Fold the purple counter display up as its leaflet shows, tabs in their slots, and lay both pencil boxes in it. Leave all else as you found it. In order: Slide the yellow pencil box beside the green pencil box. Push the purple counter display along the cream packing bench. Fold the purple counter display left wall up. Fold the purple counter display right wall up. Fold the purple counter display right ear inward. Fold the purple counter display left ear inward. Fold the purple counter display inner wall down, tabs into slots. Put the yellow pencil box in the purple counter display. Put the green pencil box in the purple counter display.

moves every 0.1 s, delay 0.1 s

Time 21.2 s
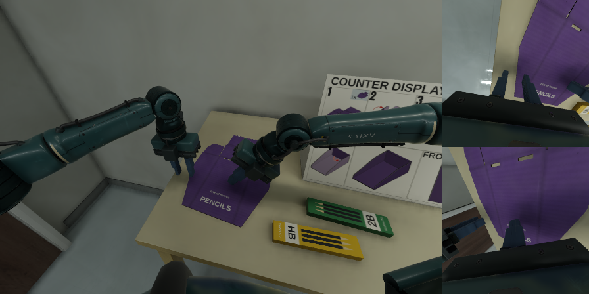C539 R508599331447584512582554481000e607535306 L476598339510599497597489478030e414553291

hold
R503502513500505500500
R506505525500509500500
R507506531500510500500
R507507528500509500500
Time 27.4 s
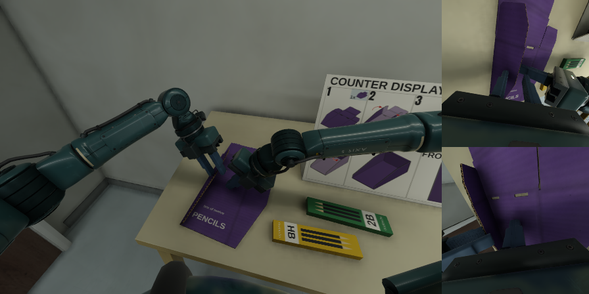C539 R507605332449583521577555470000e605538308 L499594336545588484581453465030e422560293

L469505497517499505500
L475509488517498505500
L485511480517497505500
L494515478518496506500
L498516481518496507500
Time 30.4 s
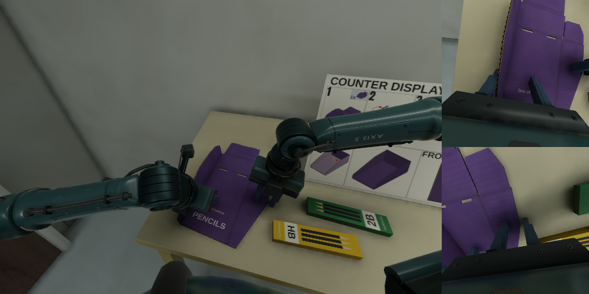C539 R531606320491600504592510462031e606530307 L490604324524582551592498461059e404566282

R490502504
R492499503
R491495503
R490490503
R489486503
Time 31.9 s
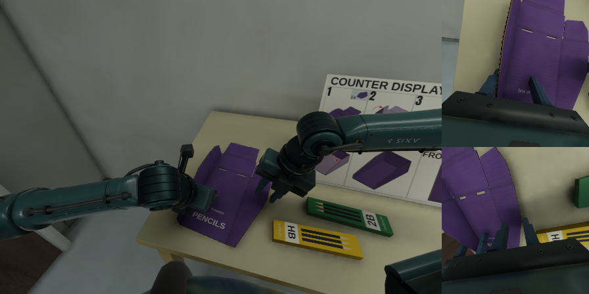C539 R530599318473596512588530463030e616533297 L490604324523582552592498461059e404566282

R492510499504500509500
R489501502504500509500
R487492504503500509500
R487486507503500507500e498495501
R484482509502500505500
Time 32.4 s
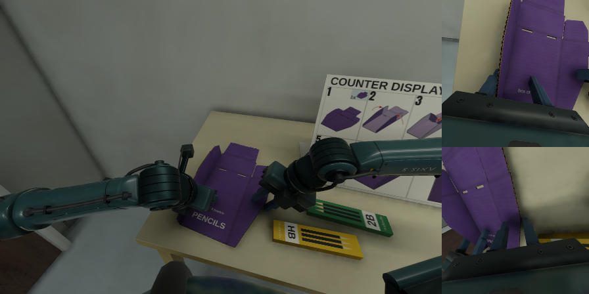C539 R526602316457589518582546466031e621537292 L490604324523582551592498461059e404566282

R478482511
R474484512
R474487512
R475493512
R476499512
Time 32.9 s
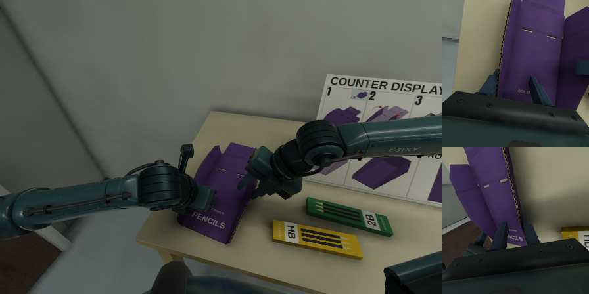C539 R516594320454587519580550466031e614533300 L490603324523583551592498461059e404566282

R478503511
R484505509
R500502504
R518500501
R533504507
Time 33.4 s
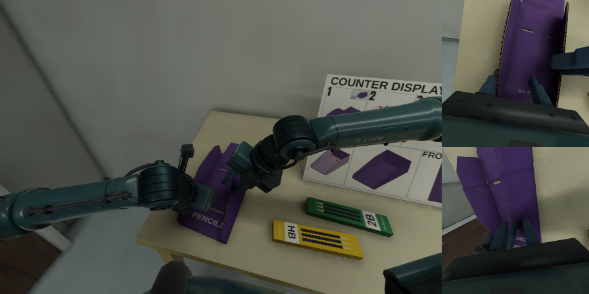C539 R509595324454587519580550467030e607532307 L490603324523582551592498461059e404566282

R539510517e527506471
R536513532
R528511543
R521510546
R515508544
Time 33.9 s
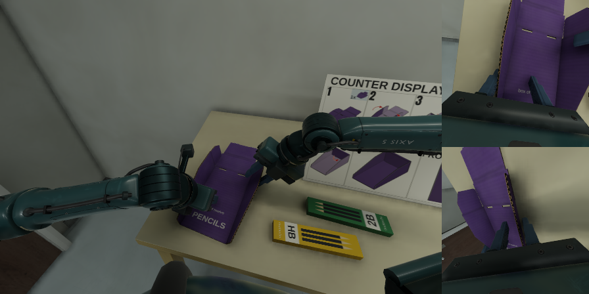C539 R525598335453586519580550467030e617535296 L490603324523582551592498461059e404566282

R507506535500500499500
R501505524499500498500
R495503513499500497500
R490502507498500495500
R486502506497501492500
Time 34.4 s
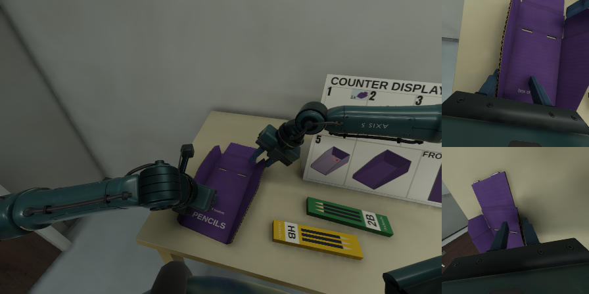C539 R528601350456588518581548467030e613535301 L490603324523582551592498461059e404566282

R483502506495501489500e469488526
R480503504494500486500e462484528
R478504501493500485500
R478504496493500485500
R480504491493500485500
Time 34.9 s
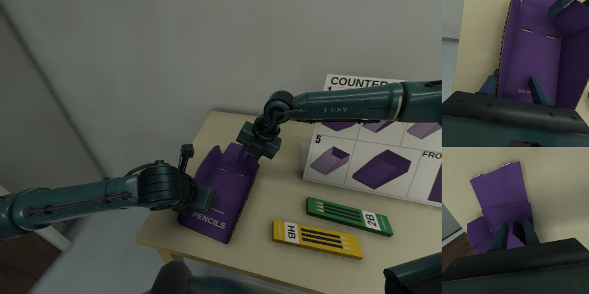C539 R519602352475596510589527463030e597529314 L490603324523582552592498461059e404566282

R483504487494500485500
R486504485495500487500
R491503483496500491500
R495502482497500495500
R500501482
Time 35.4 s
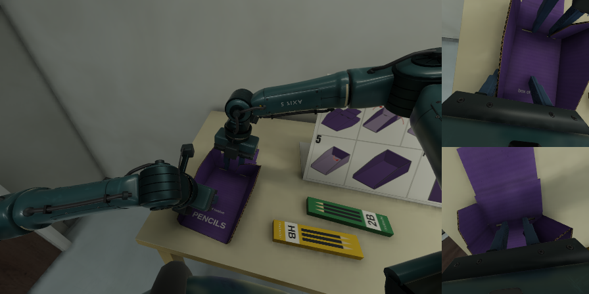C539 R511603345498600501592502462030e579526321 L490603324524582551592498461059e404566282

R503500483500500500500
R503500490
R501501496
hold
hold
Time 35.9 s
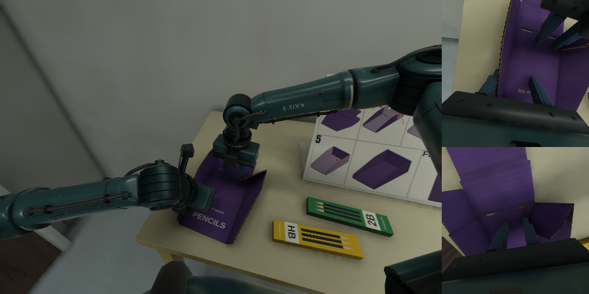C539 R512603338500600501592500462030e580525320 L490603324524582551592498461059e404566282

hold
hold
R501501502
hold
R501502502
hold
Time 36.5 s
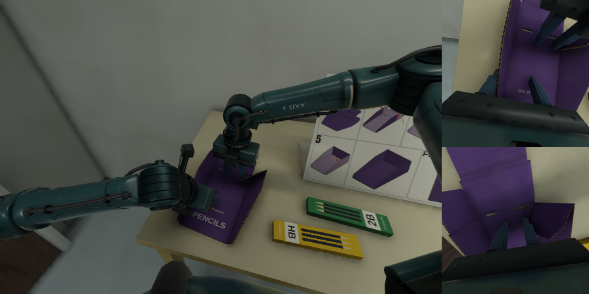C539 R512603339500600500592500462030e580525320 L490603324524582551592498461059e404566282

hold
hold
R497500509500499500470
R494499519
R494499527
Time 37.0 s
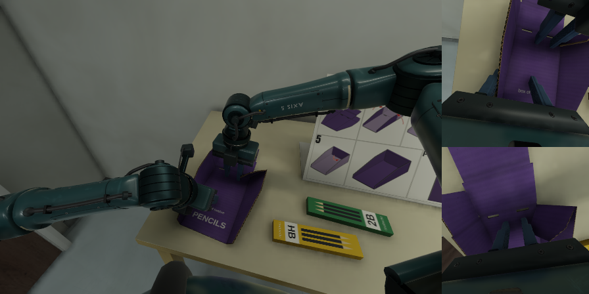C539 R511603341500600500593500462021e579525321 L490603324524582552592498461059e404566282

R498499531
R501498538e487502504
R500497543
R492498546499500498500
R483502543497500495500
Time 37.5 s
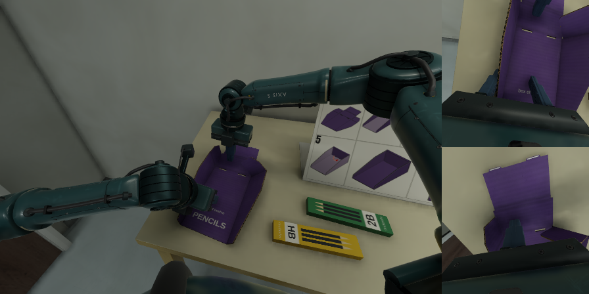C539 R509602359500600500593500462000e572527323 L490604324524582552592498461059e404566282

R473504533497500492500
R468505520497500490500
R472505499497500492500
R482504481
R497502478500500498500
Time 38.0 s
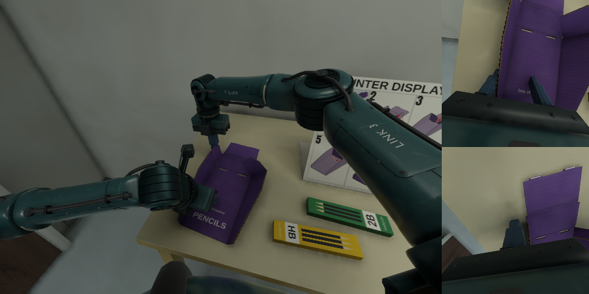C539 R497603369514599494592485463000e545534324 L491604324524582551592498461060e404566282

R508501483
R515501490500500501500
R518501493500500502500
R519501492501500503500
R518501488502500504500
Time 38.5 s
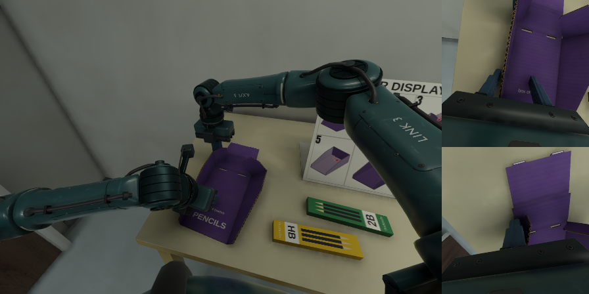C539 R501604361513599495592486463000e554531325 L491604324524582551592498461059e404566282

R514501483502500505500
R509501479502500506500e528491496
R503500479502500507500
R499500480502500507500
R496501483
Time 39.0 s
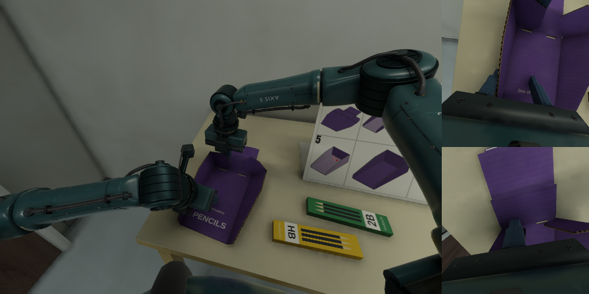C539 R506604351502600499593498462000e569527323 L491604324524582551592498461059e404566282

R493501484
R489501486
R488501489
R498500498
R512499507
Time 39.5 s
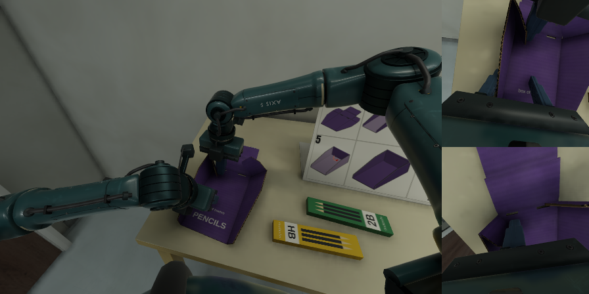C539 R502604344500600500593500462000e570526323 L491604324524582551592498461060e404566282

R522498518
R525497527500500500540
R529496534500500500540
R534495539500500500540
R538496541500500500540e513501496
